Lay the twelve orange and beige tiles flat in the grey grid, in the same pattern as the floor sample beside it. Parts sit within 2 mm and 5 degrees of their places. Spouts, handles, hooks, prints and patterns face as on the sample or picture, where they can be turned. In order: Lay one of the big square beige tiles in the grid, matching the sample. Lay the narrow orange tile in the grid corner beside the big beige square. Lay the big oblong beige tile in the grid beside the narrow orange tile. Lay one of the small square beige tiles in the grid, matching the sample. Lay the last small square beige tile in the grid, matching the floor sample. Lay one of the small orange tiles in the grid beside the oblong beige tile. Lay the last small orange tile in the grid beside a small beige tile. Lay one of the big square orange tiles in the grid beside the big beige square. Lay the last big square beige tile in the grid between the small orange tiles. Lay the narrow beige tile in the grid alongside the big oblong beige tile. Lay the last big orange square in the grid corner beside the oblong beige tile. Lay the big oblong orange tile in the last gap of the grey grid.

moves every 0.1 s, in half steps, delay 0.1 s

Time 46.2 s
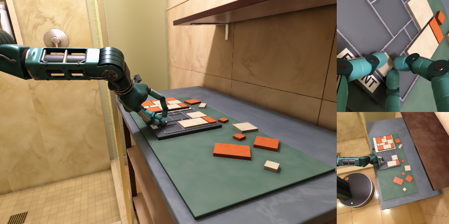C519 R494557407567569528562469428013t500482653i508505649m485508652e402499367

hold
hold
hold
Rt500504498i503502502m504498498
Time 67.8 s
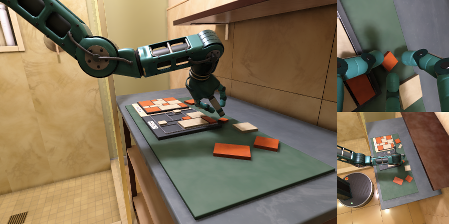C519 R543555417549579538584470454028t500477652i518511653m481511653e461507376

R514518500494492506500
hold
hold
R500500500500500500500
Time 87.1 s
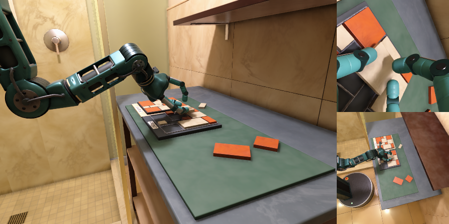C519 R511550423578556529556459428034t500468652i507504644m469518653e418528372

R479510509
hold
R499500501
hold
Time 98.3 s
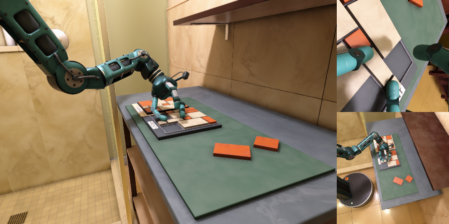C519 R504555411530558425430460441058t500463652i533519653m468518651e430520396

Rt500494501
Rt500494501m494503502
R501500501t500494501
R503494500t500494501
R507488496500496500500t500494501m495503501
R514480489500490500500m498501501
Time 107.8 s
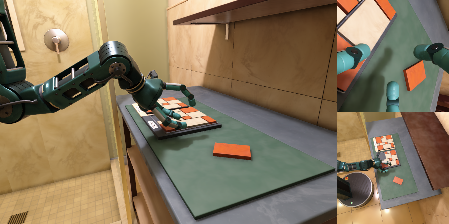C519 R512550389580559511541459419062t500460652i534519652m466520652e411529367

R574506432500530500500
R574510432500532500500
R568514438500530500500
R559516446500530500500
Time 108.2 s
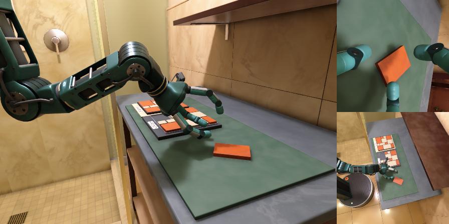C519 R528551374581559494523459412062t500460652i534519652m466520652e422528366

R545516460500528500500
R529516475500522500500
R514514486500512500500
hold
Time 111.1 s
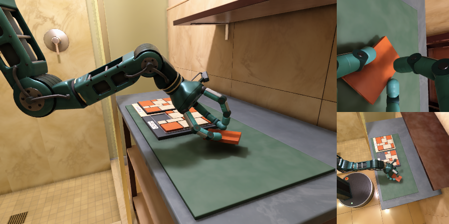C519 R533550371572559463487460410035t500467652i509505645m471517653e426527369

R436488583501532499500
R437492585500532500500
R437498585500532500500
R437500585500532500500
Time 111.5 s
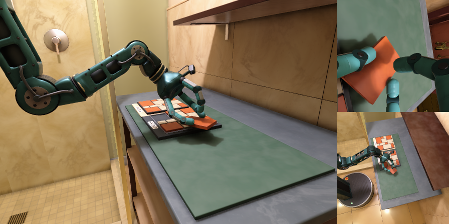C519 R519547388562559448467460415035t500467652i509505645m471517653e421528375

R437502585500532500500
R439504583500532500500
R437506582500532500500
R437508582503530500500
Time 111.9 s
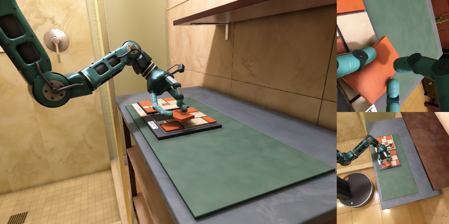C519 R506548406549558435448459425035t500467652i509505645m471517653e422526384

R444508575503530500500
R453510564500530500500
R466510546500526500500
R478510529501518501500
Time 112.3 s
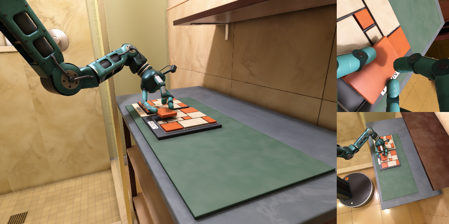C519 R494550420534558426433460437035t500467652i509505645m471517653e425522397

R490506512501510501500
R497502503
hold
hold
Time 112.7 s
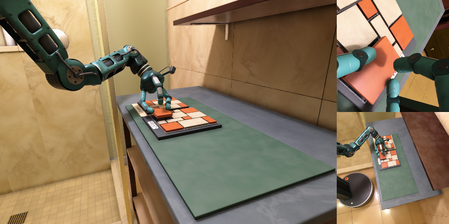C519 R492551423529559424429460442035t500467652i509505645m471517653e426519402

R499506499503500500500
R500512497504500502500
R500514497
R500514497
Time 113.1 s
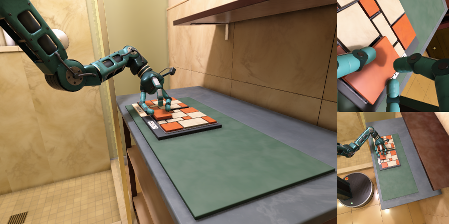C519 R492553422529560425430460441035t500467652i509505645m471517653e426520401

R499514499
R500512500
hold
hold
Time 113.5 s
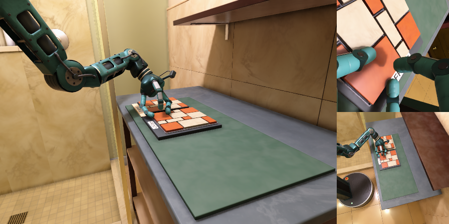C519 R492556422529560425430460441035t500467652i509505645m471517653e426520400

hold
R500500500t500516494i502501501m521488491
Rt500508497i511507504m511494495
Rt500498499i521512507m500500499
Rt500494500i523513507m496503500
Rt500493500m495503500
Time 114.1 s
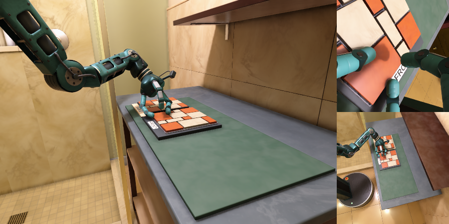C519 R492556422529560426430461441046t500466652i522513650m471517652e426520400

Rt500493501
Rt500493501
hold
Rt500493502
hold
R501500501t500492502
R501496501
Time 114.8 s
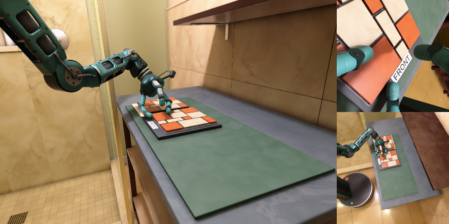C519 R492555422529560426430461441060t500463652i534519653m466520652e426520400

R501486501t500492501
R503472500
R501470499t500499500
R500482500t500504499
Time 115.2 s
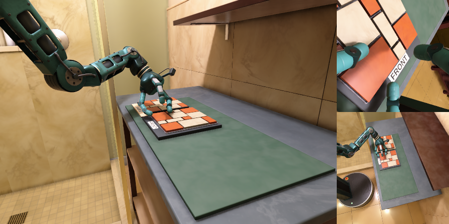C519 R492552422529560426430461441065t500456653i534519653m466520652e426520400

Rt500505499
hold
Rt500502500
R497488500t500495500i506503500m495503500
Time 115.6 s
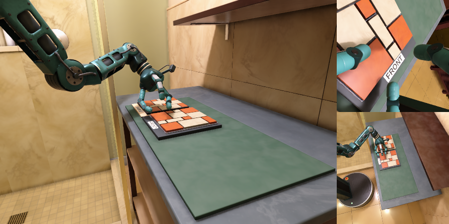C519 R492550422529560426430460441063t500460652i534519653m466520652e426520401

R493466498500496500500t500489500i511506500m490506500
R473446498500494500500t500484500i515508500m486508500
R448436497500492500500t500482500i516509500m484509500
R424438495500490500500t500482500i516509500m484509500
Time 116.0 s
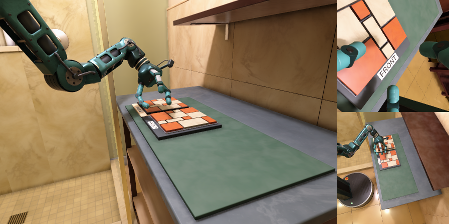C519 R490544422531560426431461439082t500450653i543525653m457525653e425520400

R408450494499490501500t500483500i516509500m484509500
R404468492497490500500t500483500i516509500m484509500
R411484494497492500500t500484500i516509499m484509499
R429494495499492501500t500490500
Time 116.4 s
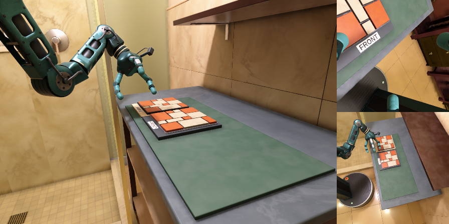C519 R473534421537561429436461434127t500428653i562536653m438536653e417523397

R451498497499494501500t500493500
R470500498t500495499m498501500
R489500500500500500500t500498499
hold
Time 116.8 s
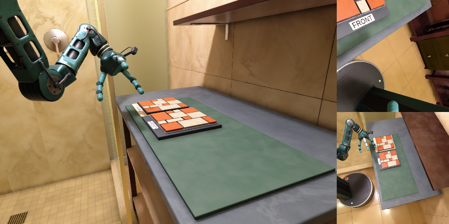C519 R461533420540560431440460431148t500415653i573542652m427542652e412525394

Rt500501500
hold
hold
hold
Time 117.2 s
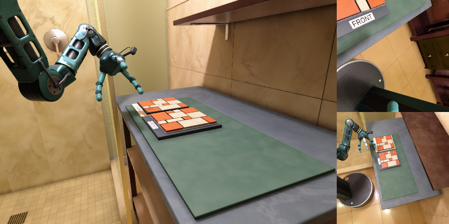C519 R461533420540560431440460431148t500416652i573542652m427542652e411525394

hold
hold
hold
hold
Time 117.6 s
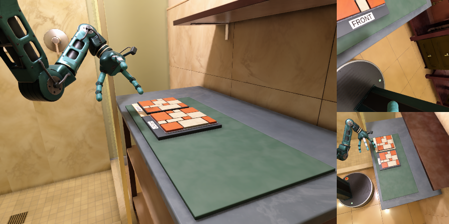C519 R461533420540560431439460431148t500416652i573542652m427542652e412525394

hold
hold
hold
hold
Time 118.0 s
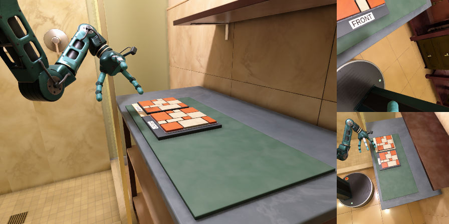C519 R461533420540560431439460431148t500416652i573542652m427542652e412525394

done
